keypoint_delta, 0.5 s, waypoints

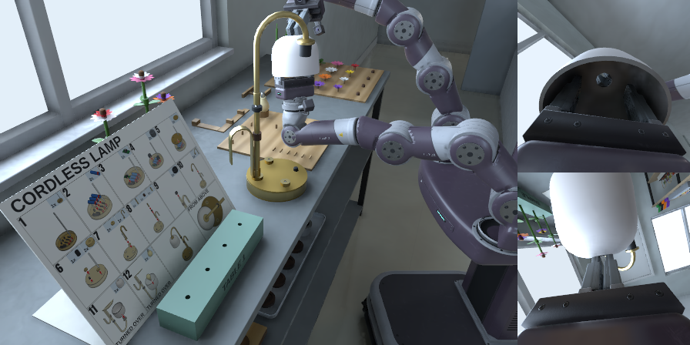R 89 269 1065, -33 33 -88, 90 -17 -40, 10. L 90 314 1056, -5 -97 23, 88 7 48, 73. Base. Camera 1421, 0 55 84, 100 0 0

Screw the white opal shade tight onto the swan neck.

R500501500505500496497501500 L500498500506501503494500499 B500500500
